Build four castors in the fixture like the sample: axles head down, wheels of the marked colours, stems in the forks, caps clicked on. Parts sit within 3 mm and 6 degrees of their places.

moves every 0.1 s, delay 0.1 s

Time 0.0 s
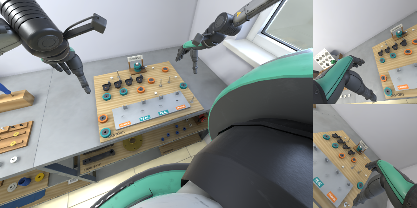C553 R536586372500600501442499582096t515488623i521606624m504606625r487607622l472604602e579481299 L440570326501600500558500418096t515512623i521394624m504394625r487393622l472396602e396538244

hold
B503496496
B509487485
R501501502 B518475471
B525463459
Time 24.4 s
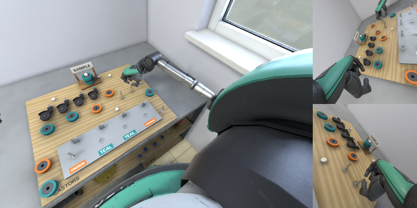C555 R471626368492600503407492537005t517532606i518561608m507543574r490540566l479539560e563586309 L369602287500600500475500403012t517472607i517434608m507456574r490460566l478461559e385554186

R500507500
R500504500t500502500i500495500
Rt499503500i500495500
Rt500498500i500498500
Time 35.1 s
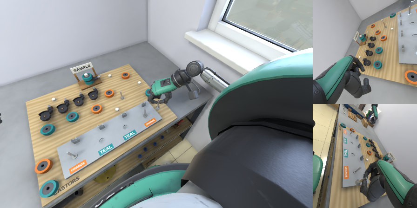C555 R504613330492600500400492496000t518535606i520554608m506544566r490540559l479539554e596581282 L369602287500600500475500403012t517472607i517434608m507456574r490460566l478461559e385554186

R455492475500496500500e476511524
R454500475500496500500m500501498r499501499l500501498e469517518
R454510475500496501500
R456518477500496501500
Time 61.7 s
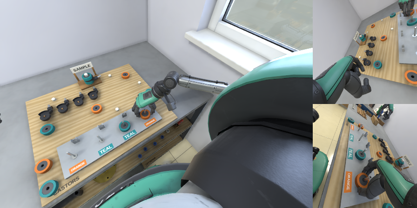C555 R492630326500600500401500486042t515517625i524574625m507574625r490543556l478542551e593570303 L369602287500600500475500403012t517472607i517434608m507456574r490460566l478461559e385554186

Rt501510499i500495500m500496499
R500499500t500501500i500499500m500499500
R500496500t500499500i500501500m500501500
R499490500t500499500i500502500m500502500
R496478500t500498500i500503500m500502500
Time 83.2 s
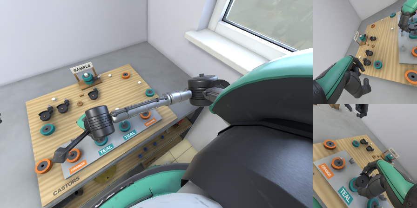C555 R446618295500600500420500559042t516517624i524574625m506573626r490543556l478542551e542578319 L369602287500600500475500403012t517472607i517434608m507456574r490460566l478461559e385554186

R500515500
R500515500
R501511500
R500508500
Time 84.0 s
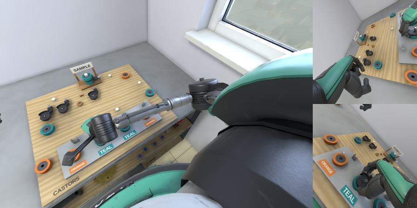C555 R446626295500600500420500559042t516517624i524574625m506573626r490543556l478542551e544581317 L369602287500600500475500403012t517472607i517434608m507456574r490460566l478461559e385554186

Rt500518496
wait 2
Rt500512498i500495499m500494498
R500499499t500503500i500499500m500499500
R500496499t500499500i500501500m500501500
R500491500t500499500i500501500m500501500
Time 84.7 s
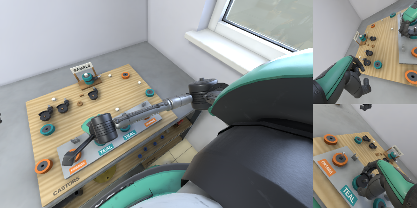C555 R446626295500600500420500560043t515516624i524574625m506574626r490543556l478542551e544581317 L369602287500600500475500403012t517472607i517434608m507456574r490460566l478461559e385554186

R498481505t500498500i500502500m500502500e496492507
R496473511t500498500i500503500m500502500e494488510
R491474520t500494500i500507500m500508500r500499502l500499501e495487509
R488482529t500493500i500508500m500510499r500500504l501497503e496488508
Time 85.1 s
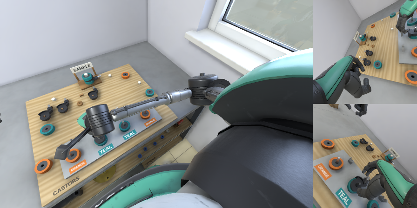C555 R445617298500600500420500559048t515513624i524577625m506576626r490543556l478542551e542578320 L369602287500600500475500403012t517472607i517434608m507456574r490460566l478461559e385554186

R484491538t500495500i500507500r500499504l500499504e496489508
R481499545t500498500r500497504l500499503e495491507
R480501547m501501500r500497504l500501504e493491505
R480502547r500499504l501499504e491492504
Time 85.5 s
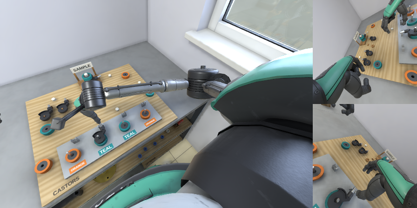C555 R439614312500600500420500559062t515508624i524585625m506586625r490542560l478540555e540573323 L369602287500600500475500403012t517472607i517434608m507456574r490460566l478461559e385554186

R480504547r500500504l501499504e488493503
R480506547501501501500r500500502e486494502
R480508547r500500502e483494501
R480510546
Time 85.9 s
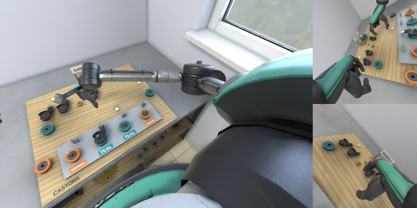C555 R429617335501600500420501560063t515508624i524585625m507586625r490540565l479539559e535570324 L369602287500600500475500403012t517472607i517434608m507456574r490460566l478461559e385554186

R482514543
R484516538
R489517526
R494515514
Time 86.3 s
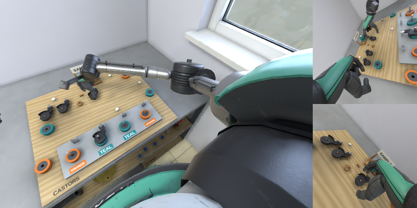C555 R422622351501600499420501560063t515508624i524585625m507586625r490540566l479539559e526568323 L369602287500600500475500403012t517472607i517434608m507456574r490460566l478461559e385554186

R497511505
R499507501
hold
hold
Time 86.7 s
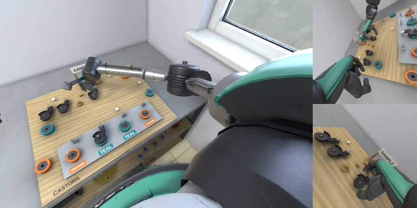C555 R421627355500600500420500560063t515508624i524585625m507586625r490540566l479539559e523569322 L369602287500600500475500403012t517472607i517434608m507456574r490460566l478461559e385554186

hold
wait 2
R501504500t500506500i500495500m500495500
R501508499
R500510499i500495500m500495500
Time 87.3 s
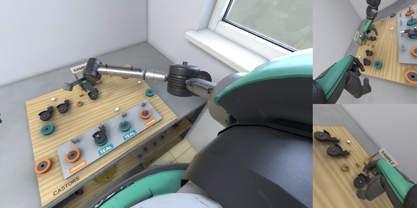C555 R421628355500600500420500560058t515510624i524583625m507584625r490540566l479539559e523569322 L369602287500600500475500403012t517472607i517434608m507456574r490460566l478461559e385554186

R500510500t500504500i500495500m500495500
R500507500t500504500i500495500m500495500
R500504500i500495500m500495500
Rt500504500i500495500m500495500
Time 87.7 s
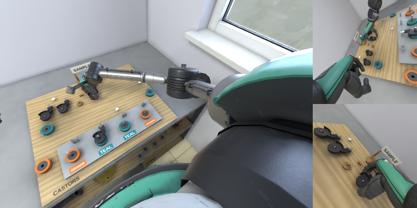C555 R421632354500600500420500560047t515515624i524577625m507577625r490540566l479539559e523571321 L369602287500600500475500403012t517472607i517434608m507456574r490460566l478461559e385554186

Rt500499500i499500500m500495500
Rt500502500i500499500m500499500
R500499500t500509499i499496499m500497499r500500498l500501499
R500495499t501517498i499492499m500494498r500500497l501500497
R502489498t501518497i499492499m499493498
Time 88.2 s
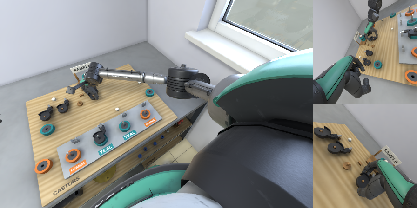C555 R421632354500600500420500560044t515516624i524575625m507575625r490540566l479539559e523571321 L369602287500600500475500403012t517472607i517434608m507456574r490460566l478461559e385554186

R508479493t501518497i499490499m499491498r500500497l501501497
R516472486i499489498m500490497r500500497l501500497e523493511
R527471476m500489497e534494511
R536475468r500500497l500500498e540497509
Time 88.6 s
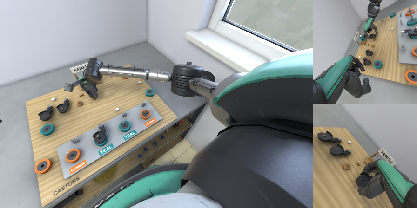C555 R424624351500600500420500560042t515518624i524575626m506575625r490540562l479540555e528569323 L369602287500600500475500403012t517472607i517434608m507456574r490460566l478461559e385554186

R540482464
R541487463m500491498r500501497l500501498
R541489463
R542492462
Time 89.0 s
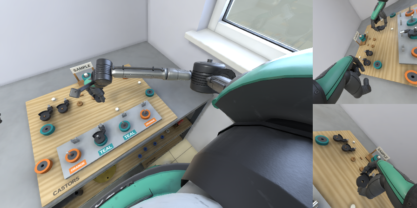C555 R437616339499600501420499560042t515518624i524574625m506574625r490540559l479540554e545569326 L369602287500600500475500403012t517472607i517434608m507456574r490460566l478461559e385554186

R542495462r500501498l500501499e536495497
R542497462
R539499464499499499500
R535502467r499501499l500501499
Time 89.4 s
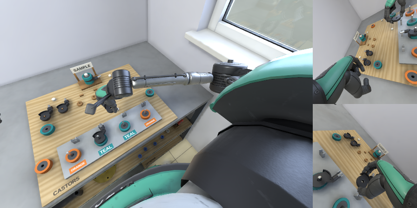C555 R457613322499600501420498560042t515518624i524574625m506574625r490541557l479541552e561568324 L369602287500600500475500403012t517472607i517434608m507456574r490460566l478461559e385554186

R526504476
R516505486
R507505494
R502504498
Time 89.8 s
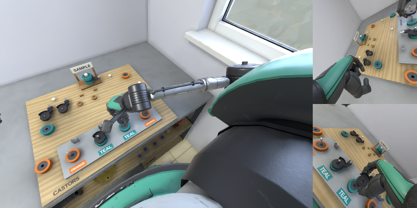C555 R468614311499600501420499559042t515518624i524574625m506574625r490542556l478542551e571567321 L369602287500600500475500403012t517472607i517434608m507456574r490460566l478461559e385554186

hold
R500501500
hold
hold
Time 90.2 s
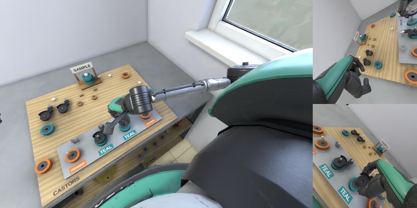C555 R469615311500600500420500559042t515518624i524574625m506574625r490542556l478542551e571567321 L369602287500600500475500403012t517472607i517434608m507456574r490460566l478461559e385554186

hold
R500500500t502518496r500501500
R500502500
R500504499
R500507499
R500510500
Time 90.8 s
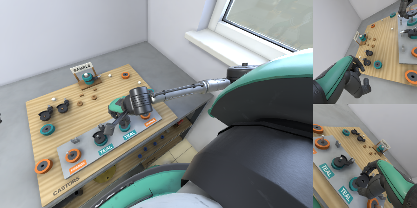C555 R469617311500600500420500559042t515518624i524574625m506574625r490543556l478542551e571567321 L369602287500600500475500403012t517472607i517434608m507456574r490460566l478461559e385554186

R500514500
R500515500
R500515500
R500511500
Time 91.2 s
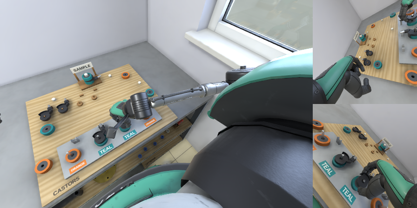C555 R469623311500600500420500559042t515518624i524574625m506574625r490543556l478542551e571569319 L369602287500600500475500403012t517472607i517434608m507456574r490460566l478461559e385554186

R500508500e499500500
R500505500
R500502499
R500501499
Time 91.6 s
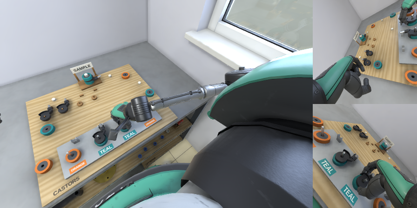C555 R469626311500600500420500559042t516517624i524574625m506574625r490543556l478542551e571570319 L369602287500600500475500403012t517472607i517434608m507456574r490460566l478461559e385554186

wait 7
Lt500501501i500498502m500500501
Lt501507509i499490511m499499514
Lt501520517i500475517m498489535
Lt500533515i504466513m499459547
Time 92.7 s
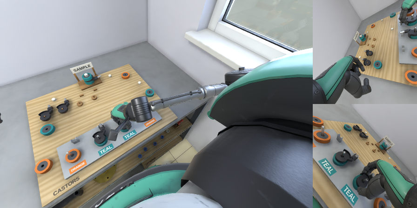C555 R469626311500600500420500560042t516517624i523574625m506574625r490543556l478542551e571570319 L369602287500600500475500403015t517474609i517431612m506457577r490460566l478461559e385554186

Lt500531508i507472505m500445537
Lt498522500m502450517
Lt497510499i504495499m501472503
Lm501488500
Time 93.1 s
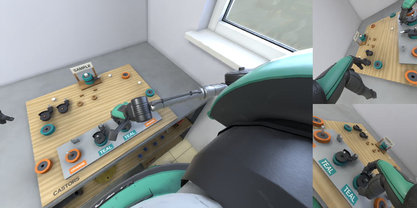C555 R469626311500600500420500560042t516517624i523574625m506574625r490543556l478542551e571570319 L369602287500600500475500403093t518508624i522395625m506406626r490460566l478461559e385554186

hold
Lm500498500
Rt500516498i499492499m500492498 Lt500499500i500503501m500501500
Rt500507499i500496499m500496499 L500500502500497500500t500494501i500510501m500506499
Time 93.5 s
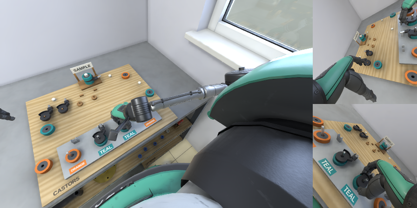C555 R469626311500600500420500560042t516517624i523574625m506574625r490543556l478542551e571570319 L369602287500600500475500403096t515512623i524394624m506394626r490460566l478461559e385554186

R500499500t500499500i500501500m500501500 L501500506500493500500t500489501i500515501m500511500
R500496500 L502500511500489500500t500485501i500513500m500512500
R500492500t500499500i500502500m500502500 L502500514500485500500t500487500i500510500m500513500
R500480502t500498500i500502500m500502500 L502501516500482501500t500494500i500505500m500511500
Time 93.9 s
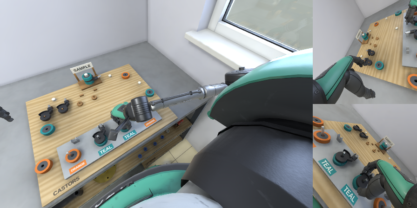C555 R469626311500600500420500559045t516515624i524576625m506575626r490543556l478542551e571570319 L369602290501600500484500401080t515501624i524409625m506404625r490460566l478461559e385555187

R500466505t500496500i500504500m500504500 L502502516500481501500t500495500i500504500m500505500
R499456511t500492500i500508500m500509500r500500503l500498504 L502502517501481500500t500495500i500501500m500500501
R497452519t500494500r500499504l500499503 L502503516500481500500t500491500i500503500m500501500r500500499l501499499
R495453527500499500500i500505500r500498507l501498506 L502503516500482501500t500499500i500501500m500501500r500500501l501500500
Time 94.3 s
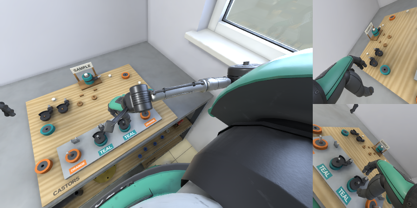C555 R468613313500600500420499560053t516512624i524580625m506580626r490543556l478542551e571566322 L369603297501600500511500401064t515493624i524414625m506413625r490460566l478461559e385556190

R495457534500498500500l500500503e499477511 L502504517500482501500m500502499
R495462540500498499500i500501500r500500503l500500503 L502505517500481501500i500499500m500501500r500500501
R494465543500498500500t499500500r500500502l500500502 L502506516501481500500
R493469545500498500500r500500502 L502506516501482500500
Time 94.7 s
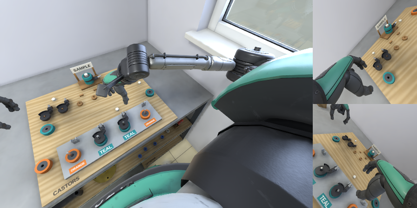C555 R467596325500600501419500558062t516508624i524585625m506585626r490541563l478540556e571557326 L370605303500600500534499406061t515491624i524415625m506414625r490460566l479461559e386560197

R492473547500498500500 L502508516500482501500
R492476550500498501500r500500502l501500501 L502509517500481501500
R492479552500498501500r500499501 L502511517500481501500
R492483552501498500500 L502513516500482501500
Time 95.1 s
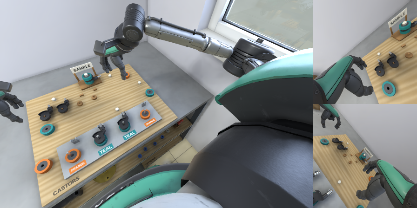C555 R464584344500600500417500555062t515508624i524585625m506585626r490541565l478540558e567553329 L371608310500600500558500419062t515492624i524415625m506414625r490460566l479461560e388564206

R492486553501498500500l500499501 L502515516500482500500e510507526
R492489553 L502520516500482500500e512508527
R492491554501498501500 L502526516500483501500e514510527
R493494551 L502527512500487501500
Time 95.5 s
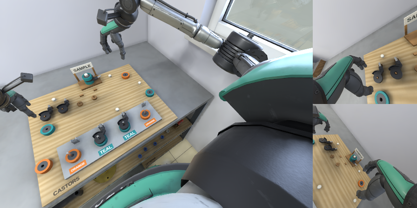C555 R460577367500600499415501553062t515508624i524585625m506585626r490540566l479539559e558550332 L372614317501600500578500437062t515492624i524415625m506415625r490460566l479461560e392568217

R494496547501498500500 L501523507500492500500
R495498536 L500516502
R496499523 L500509500
R498500511 L500503499
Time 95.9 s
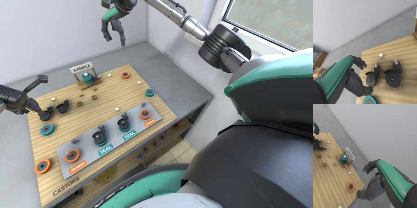C555 R457574388500600499413501550062t515508624i524585625m506585626r490540566l478539560e546548333 L373626321501600500587499451062t515492624i524415625m506415625r490460566l479461560e397572223

hold
hold
hold
hold
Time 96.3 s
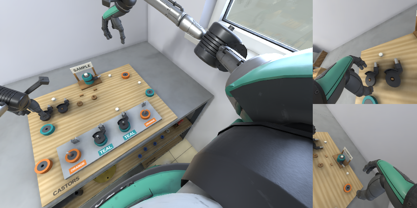C555 R457574392500600500413500550062t515508624i524585625m506585626r490540566l478539560e544547334 L372627321500600500587500451062t515492624i524415625m506415625r490460566l479461560e397572223

L501499499
R500499500 L502499498
L502500498
L501501498
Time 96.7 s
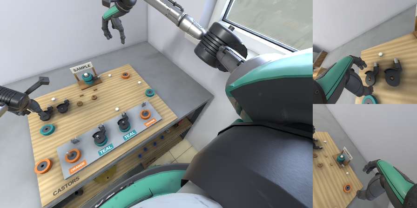C555 R457574392500600500413500550062t515508624i524585625m506585626r490540566l478539560e544547334 L373626320500600500587500451062t515492624i524415625m506415625r490460566l479461560e397572223

hold
hold
hold
L500504499t500494500i500505500m500505500
L500508499
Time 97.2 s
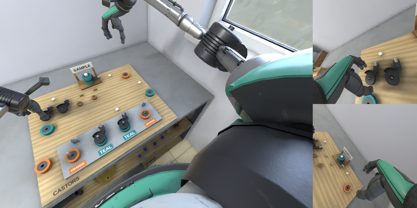C555 R457574392500600500413500550062t515508624i524585625m506585626r490540566l478539560e544547334 L373627320500600500587500451062t515492624i524415625m506415625r490460566l479461560e397572222

L501511500i500505500m500505500
L501510500t500496500i500505500m500505500
L500507500t500496500i500505500m500505500
L500504500t500496500i500505500m500505500
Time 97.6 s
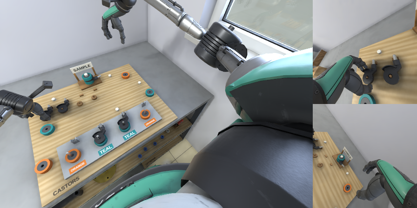C555 R457574392500600500413500550062t515508624i524585625m506585626r490540566l478539560e544547334 L373631320500600500587499451049t515485624i524421625m506421626r490460566l479461560e398573222

Lt500496500i500505500m500505500
Lt500501500i500501500m500501500
Lt500494500i499503500m500503499r500500499
L500500500t501487498i499505499m500506498r500500497l500500498
L500496500t501482497i499508499m500508498l501500497
L501489498m500508498r500500497
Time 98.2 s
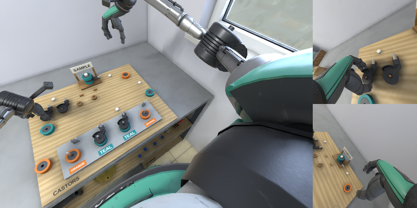C555 R457574392500600500413500550062t515508624i524585625m506585626r490540566l478539560e544547334 L373632320500600500587500451044t515483625i524425626m506424625r490460566l479461559e398574222

L508479493t501482497i499510499m500510498r500500497l501499497
L517472485i499510498m500511497r500500497
L527472475t500484497i499511498r500500497l500500498e489495477
L535475468r500500497l500500498e490496474
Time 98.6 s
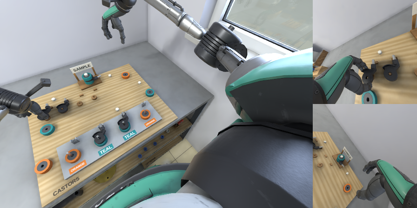C555 R457575392500600500413500550062t515508624i524585625m506585626r490540566l478539560e544547333 L377624317500600500587500451042t515482624i524425626m506424626r490460562l479460555e396573219

L540481464e493499474
L541486464t501482496i499508498r500499497l500499498e496501475
L542490463e498502478
L542492463e499502480
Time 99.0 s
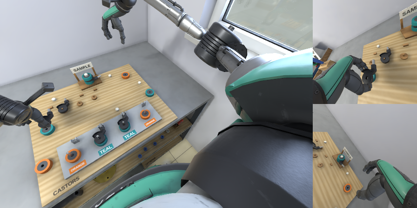C555 R457575392500600500413500550062t515508624i524585625m506585626r490540566l478539560e544547334 L392616303500600501587501451042t515482624i524426625m507425625r490460559l479460553e393572208

L542494462m499509498r500499499l500499499e500503482
L542496462e502504484
L540499464e504506487
L536501468500499500500r499499499l500499499e504506490
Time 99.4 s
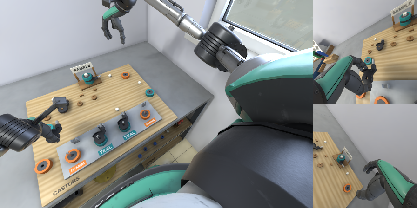C555 R457575392500600500413500550062t515508624i524585625m506585626r490540566l478539560e544547334 L410613288500600501587501451042t515482624i524426625m506425625r490459557l478459552e393573200

L526504477
L516505486
L508505494r500498499
L502504498
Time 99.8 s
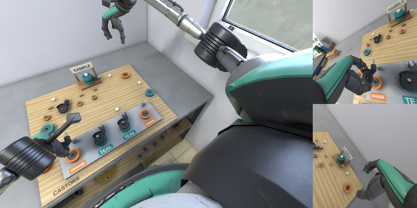C555 R457575392500600500413500550062t515508624i524585625m506585626r490540566l478539560e544547334 L421614278499600501587501452042t515482624i524426625m506425625r490458556l478458551e394576196

hold
hold
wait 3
L501501500
L502502500
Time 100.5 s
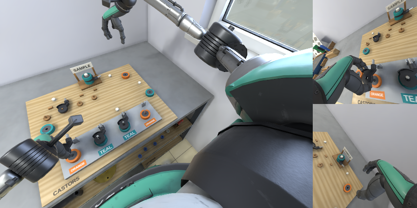C555 R457575392500600500413500550062t515508624i524585625m506585626r490540566l478539560e544547334 L422615277499600501587501452042t515482624i524426625m506425625r490457556l478458551e395576196

L502504500
L500506500
L500511501
L500515500
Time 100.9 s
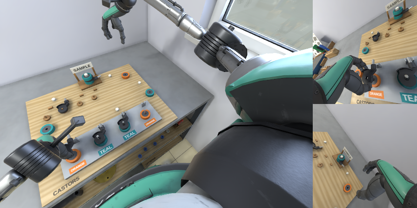C555 R457575392500600500413500550062t515508624i524585625m506585626r490540566l478539560e544547334 L422617278499600500587501452042t515482624i524426625m506425625r490457556l478458551e395577196

L500516500
L500515500
L501511500
L500508500
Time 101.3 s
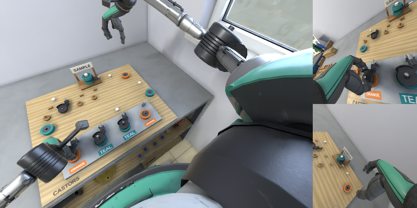C555 R457575392500600500413500550062t515508624i524585625m506585626r490540566l478539560e544547334 L422624278499600500587501451042t515482624i524426625m506425625r490457556l478458551e396578195

L500505500
hold
L501502499
hold
